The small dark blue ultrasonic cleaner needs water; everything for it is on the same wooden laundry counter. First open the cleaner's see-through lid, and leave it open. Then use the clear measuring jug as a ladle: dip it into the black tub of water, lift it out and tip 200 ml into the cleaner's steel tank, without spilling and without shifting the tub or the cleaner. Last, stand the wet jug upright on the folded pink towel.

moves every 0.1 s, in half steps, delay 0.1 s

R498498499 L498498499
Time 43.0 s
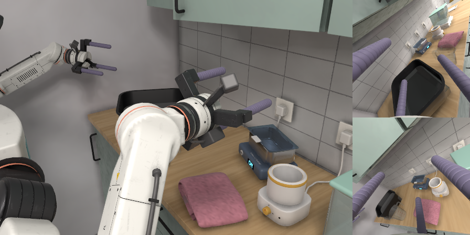C525 R531559397566508574575485435116e462625288 L431583561595511470468539413116e292615536

R501500502
R504502505496500501493
R512508520490500503500 L499498498
R521516538486500502482
R532526558478500504500
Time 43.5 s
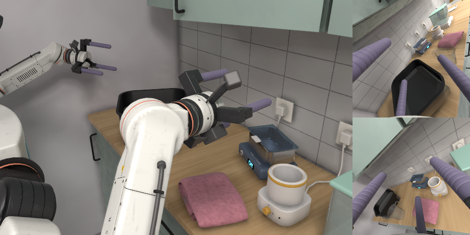C525 R533560401566513574575483436104e464622288 L431582561595511470468539413116e292615536

R541536574470500504489
R542542586466500503500
R541548588466500503500
R538550587465502501489
R536554586465502499500
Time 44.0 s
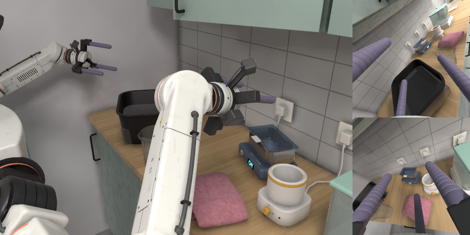C525 R544572423565536567576468443081e479600296 L431583561595511470468539413116e292615536

R531558585465502499489
R527560584464502497500
R523562585464502495489
R518564582465502493500
R515564579466502490489
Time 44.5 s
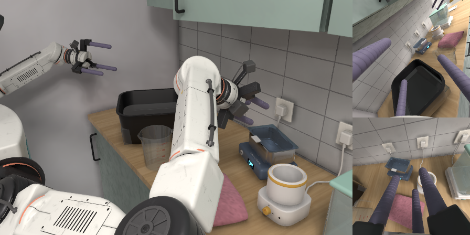C525 R553589447567555550574449457052e495577317 L431583561595511470468539413116e292615536

R511564578468502490500
R506564577468500488500e531462616
R502564576469500486488e530480618
R496562578471498483500e525492622
R492562577470498481489e515494624
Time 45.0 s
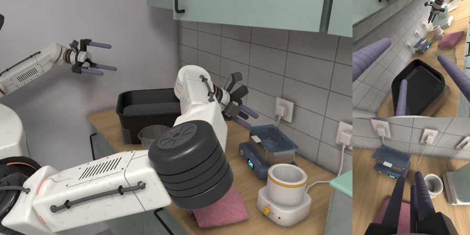C525 R555607469574560532567430475028e504565347 L431583561595511470468539413116e291615536

R487560576472496481500e507496625
R482558578473496478492e499498625
R480560578475494478500
R480566578477494477491
R487568566480494481500
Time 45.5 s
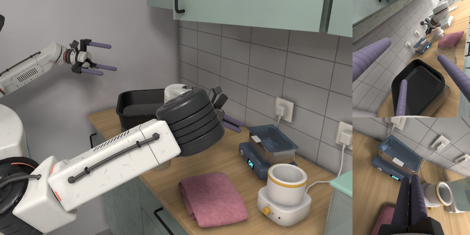C525 R551625492584551520552415498009e505564381 L431583562595511470468539413116e291615536

R496570553486494485500
R507562533493496489500
R515554517496498495500
R514536505499498498500
R510520499
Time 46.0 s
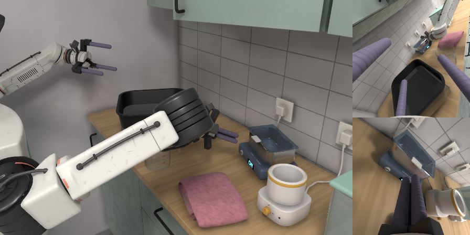C525 R552643503588544518543410509008e502572403 L431583561595511470468539413116e291615536

R503506497
hold
hold
L499498496
hold
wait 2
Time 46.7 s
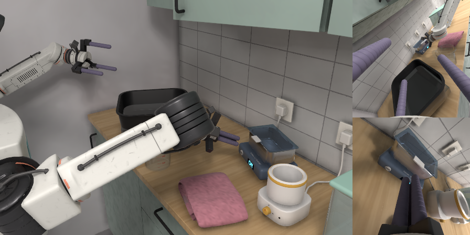C525 R553644503588544518543410509008e502573403 L431583561595511470468539413116e291615536

R500496494
hold
hold
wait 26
R503500497
R510504499
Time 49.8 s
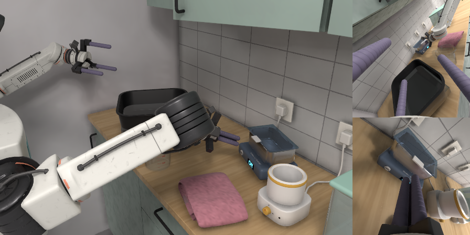C525 R553644503588544518543410509007e502573402 L431583561595511470468539413116e291615536

R521512502
R532518504
R543522505
R547522506
R543518505500498500500
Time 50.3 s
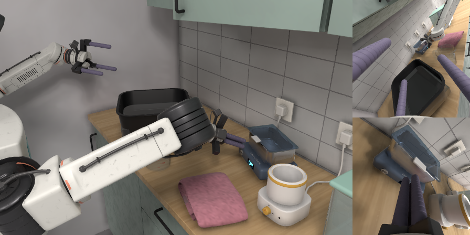C525 R560648504588544518543410509007e503577403 L431583561595511470468539413116e291615536

R535512505
R523502502
R515492500
R508478500
R506468498
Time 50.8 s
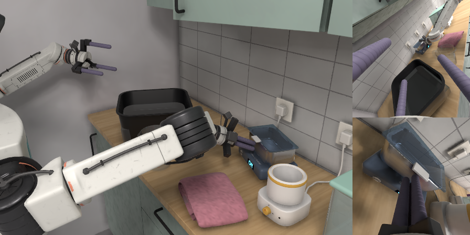C525 R569651506588544518543410509007e504582404 L431583561595511470468539413116e291615536

R510458499e501494496
R518452499
R530448502
R538444504
R545442506
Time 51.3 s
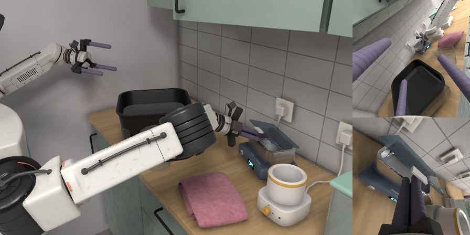C525 R573640507588544518543410509007e504579403 L431583561595511470468539413116e291615536

R550442507
R554448508
R558456509
R558466509
R556474510
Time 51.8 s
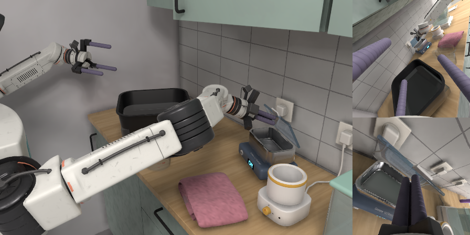C525 R589625510588544518544410509007e502579407 L431583561595511470468539413116e291615536

R550484507
R536492505
R523494502
R512496499
hold
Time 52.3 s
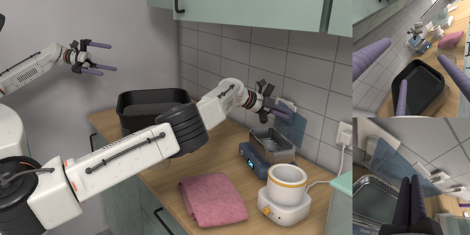C525 R600623513588544518543410509007e501583412 L431583561595511470468539413116e291615536

hold
hold
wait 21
R493496496
R486492493
R468486490
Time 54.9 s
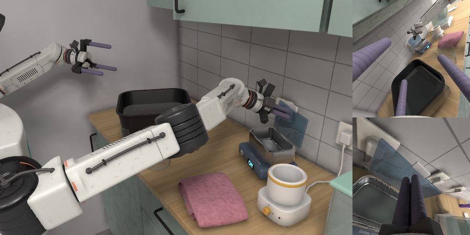C525 R600622512588544519543410509007e501583412 L431583561595511470468539413116e291615536

R451480486
R433476483501496502500
R422476482501492504508e510464452
R417480483504486505500e513470441
R413488486506478507500e517478431
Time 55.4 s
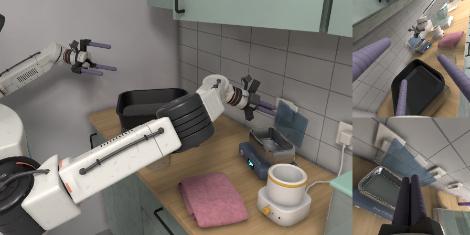C525 R583617509586544523543410510007e503574402 L430583561595511470468539413116e291615536

R410494487507468511510
R406500488508458514504
R402504491511450516500
R400506492512444515500
R398506490512444515511
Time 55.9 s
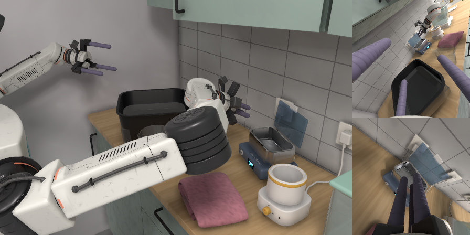C525 R558617507567549555547414520012e508571377 L431583561595511470468539413116e291615536

R396506491513444517500
R400506490512446515522
R410504489512450513500e506552438
R416504490512454513506e506560455
R429508490509460512500e505560465
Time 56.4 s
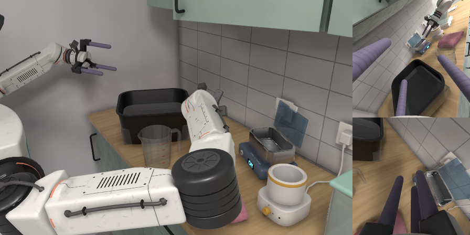C525 R531618505526548584545417533039e511581354 L430583561595511470468539413116e291615536

R438510494509464510500e504554478
R443514495509466510503e504554484
R449520497509468510500e504556493
R457532501506470509500e504556507
R460540507506470509500
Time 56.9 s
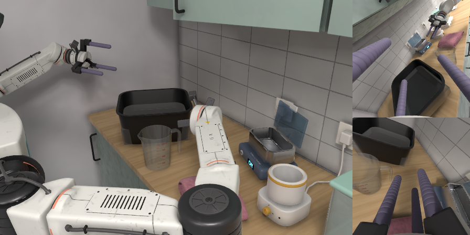C525 R516623504495542590541418541044e512596348 L431582561595511470468539413116e291614536

R463548510508470508500
R470556512508472508500
R475568515508472506500
R479566516508476506500
R483558515505480505500
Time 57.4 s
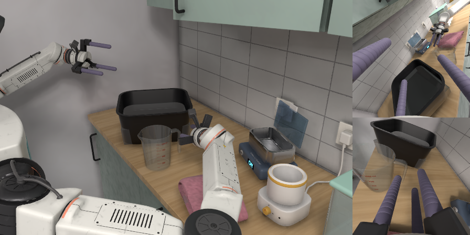C525 R507641508466535587535418546044e512618355 L431583561595511470468539413116e292615536

R488540509503486503500
R495520504502492501500
R498506499
hold
hold
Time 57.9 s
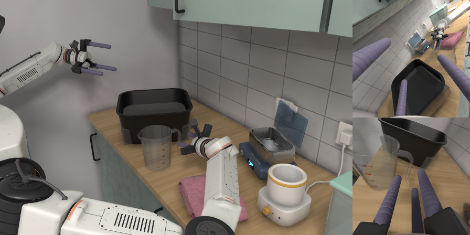C525 R505647510459532585533418547044e511624359 L431583561595511470468539413116e291615536

hold
R497502503
R493504512
R485510529
R479514543500498500500
R476516548
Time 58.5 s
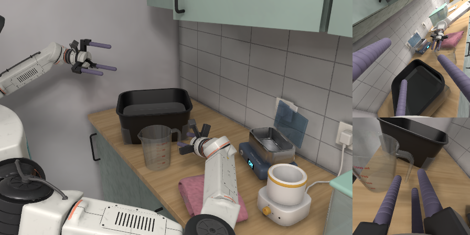C525 R503649515459533585533418547044e511626365 L431583561595511470468539413116e291615536

R477516546
R479514537
R481512530500500500497
R484508525500500500497
R489506520
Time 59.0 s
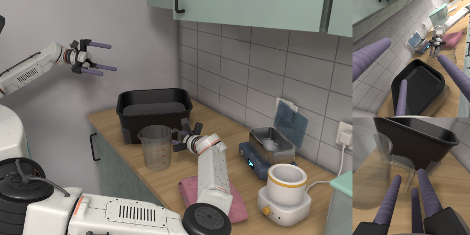C525 R498653526458533585532418548044e510628374 L431583561595511470468539413116e292615536

R492502510500502500482
R494500502500500500466
hold
R497498497
hold
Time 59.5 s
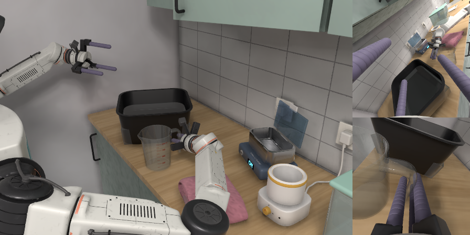C525 R496654529458533585533419548018e510628377 L431583561595511470468539413116e291615536

hold
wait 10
R499496496
R499490496
R499476498502502499500
R498458499
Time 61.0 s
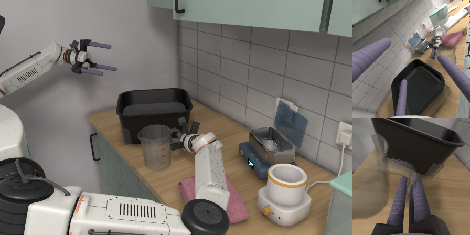C525 R496652529459533585533418547017e510627377 L431583561595511470468539413116e291615536

R498434499500504500500e510454499
R498412499501508496500
R496396499502512491500
R494386500503514489500
R495386504505514488500
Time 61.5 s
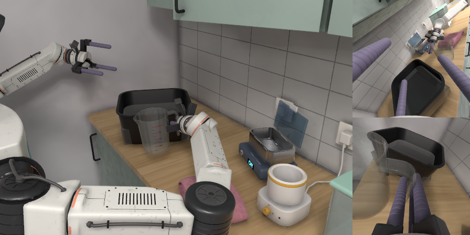C525 R495632530467533588532416544017e513614375 L431583561595511470468539413116e291615536

R496394507505512486500
R494404516504512484500
R491416527504514482500e487394528
R490430538505514482500e479392537
R489448544505512482500e473406547
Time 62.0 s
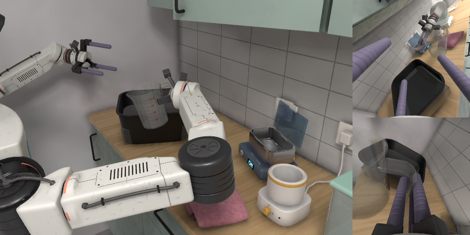C525 R493604537485533593522409536017e511582379 L431583561595511470468539413116e291615536

R490462548504512482500e470426552
R491468550503510481500e468440558
R490472555503510481500e471464562
R487476559505510480500e479492566
R488480561505510480500
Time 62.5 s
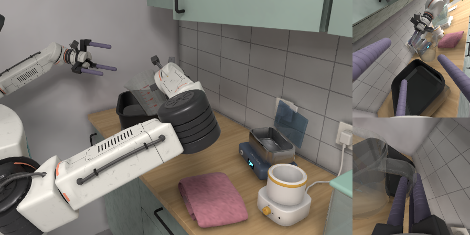C525 R491597551498532595509406532017e504568390 L431583561595511470468539413116e291615536

R487482568504510478500
R482486586503510474500
R478488601504512468500e454534612
R476492604504512468500e445540612
R481498596503510472500
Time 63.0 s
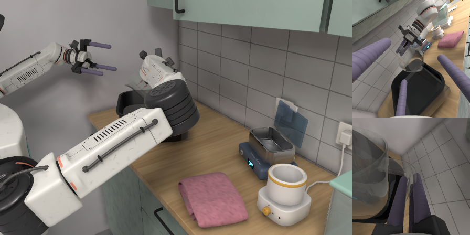C525 R486593575514527595486405529017e495570414 L431583561595511470468539413116e291615536

R484498577504506476500
R487498558503506481500
R492498533501504487500
R496500516500502494500
R499500502
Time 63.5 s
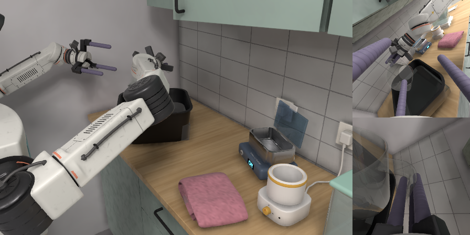C525 R482593593524522595469409528017e480573433 L431583561595511470468539413116e291615536

hold
R501498496
hold
hold
R497502497499500498500
R497510497500500494500
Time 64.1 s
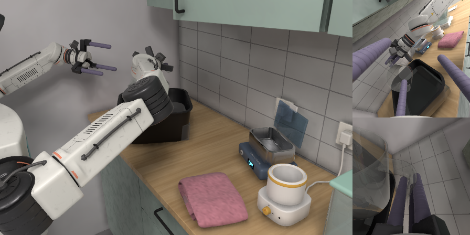C525 R482593593524521595469409528017e480574434 L431583561595511470468539413116e291615536

R495528495501500487500
R492546494501500481500
R491562496501502475500
R489570497500500471500
R488570495501500475500e500552515
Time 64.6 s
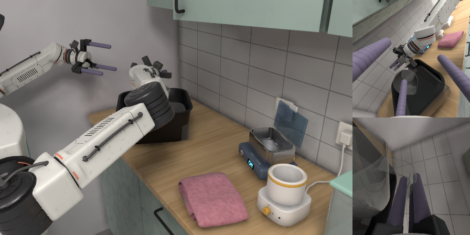C525 R481603593527517595456415528017e480579436 L431583561595511470468539413116e291615536

R492566494501500481500e500554515
R496558495e497546513
R499550496499500496500e496540509
R499542496e494532510
R499534496e494528510
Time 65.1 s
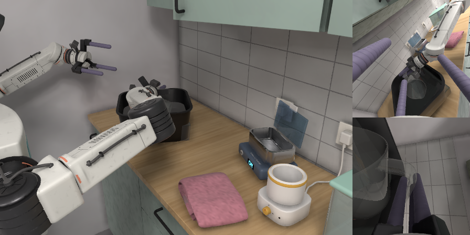C525 R479622593529513595443423528017e481592438 L431583561595511470468539413116e291615536

R501522496
R499514496
hold
hold
hold
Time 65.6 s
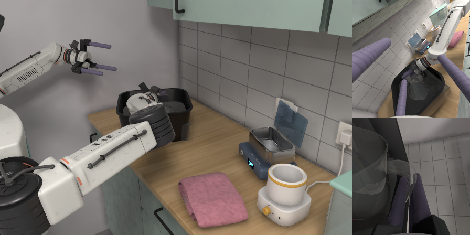C525 R479627593529513595444422528017e481595439 L431583561595511470468539413116e291615536

hold
hold
hold
hold
hold
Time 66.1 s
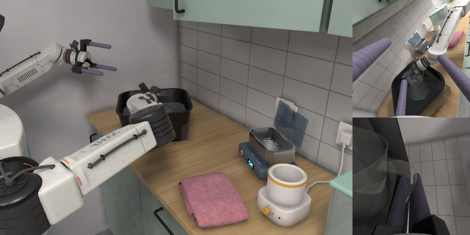C525 R479627593529513595443423528017e481595439 L431583561595511470468539413116e291615536

R499490496
R501482496
R501472496
R499462496
R499456496502500499500
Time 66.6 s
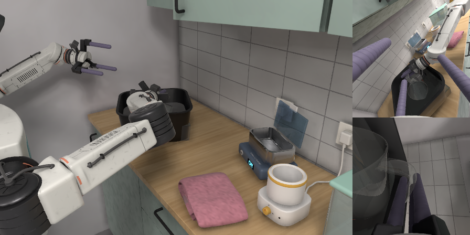C525 R479623593529513595443423528017e481591438 L431583561595511470468539413116e291615536

R501454496
R501460496
R499466496
R499478496
R499488496
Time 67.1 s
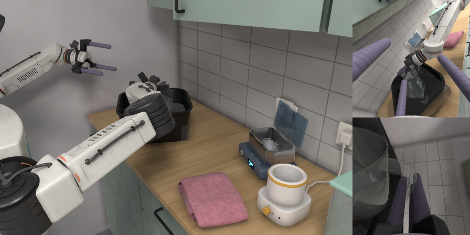C525 R479615593529513595443423528017e480586437 L431583561595511470468539413116e291615536

hold
R501494496
hold
hold
hold
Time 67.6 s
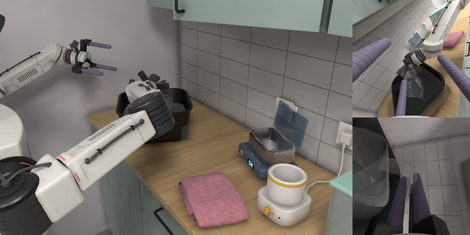C525 R479614593529512595443423528017e480585437 L431583561595511470468539413116e291615536

R499496496
hold
hold
hold
R501496496501500502500
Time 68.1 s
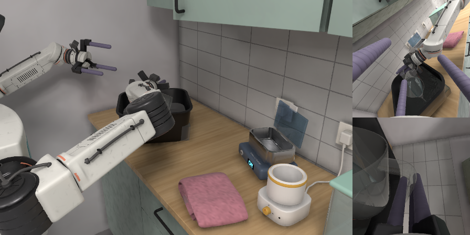C525 R479614593529512595443423528017e480585437 L431583561595511470468539413116e291615536

R505496495500500506500
R511494495499500513500
R520492497501500518500
R524492496500500525500
R524488496500500529500
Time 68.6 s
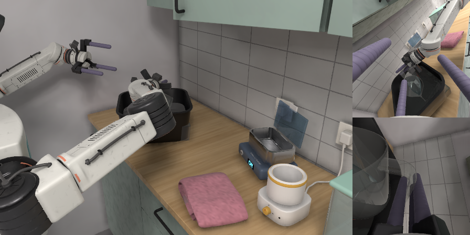C525 R482613593528515595450418528017e481586437 L431583561595511470468539413116e291615536

R522478496500500529500
R515462496500500529500
R509450495500500531500
R505438495500500531500e490470503
R501434496500500529500
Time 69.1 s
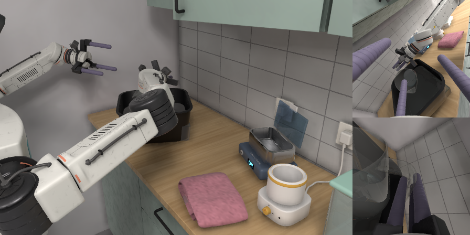C525 R487607593523523595475407528017e482581434 L431583561595511470468539413116e291615536

R498442494501500527500
R496452495501500520500
R499468496500502515500
R499482496
R498490494501500504500
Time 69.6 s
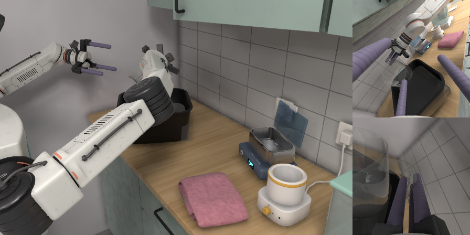C525 R487593593517527595496404529017e480574434 L431583561595511470468539413116e291615536

hold
hold
R498498494501500502500
hold
R498496494
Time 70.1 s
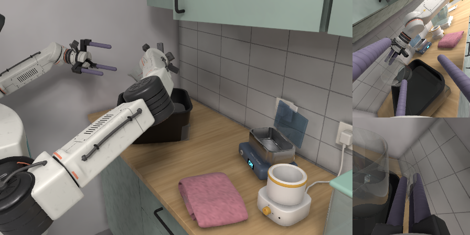C525 R487593593517527595497404528017e480574434 L431583561595511470468539413116e291615536

hold
hold
hold
hold
hold
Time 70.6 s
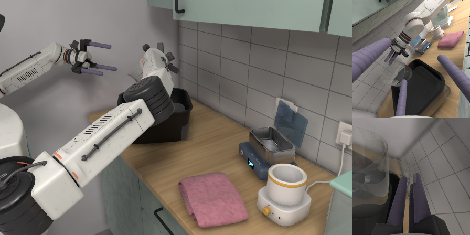C525 R488592593517527595497404528017e480574434 L431583561595511470468539413116e291615536

hold
hold
hold
hold
hold
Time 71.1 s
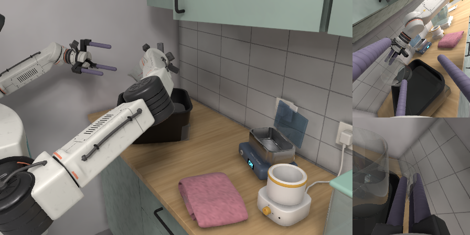C525 R488592593517527595497404528017e480574434 L431583561595511470468539413116e291615536

hold
R502496491501502502500
R506496484499504502500
R517496471499508502500
R528496457500514500500
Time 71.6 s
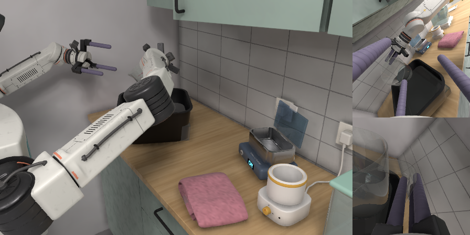C525 R488592592518528594498404529017e481573433 L431583562595511470468539413116e291615536

R542496441500520500500
R551496428498524501500
R557494420498526501500e528480457
R560496417498528501500
R564496416498530501500
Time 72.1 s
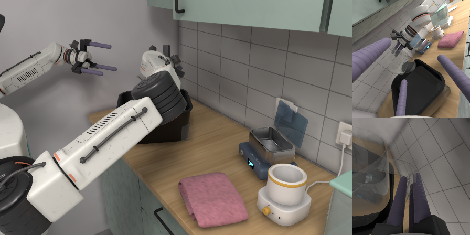C525 R500592577536528589502405530017e488567422 L431583561595511470468539413116e291615536

R564496416498530501500
R562494415498530501500
R562494415498532501500
R564496414498532501500
R563496412498530501500e505482472
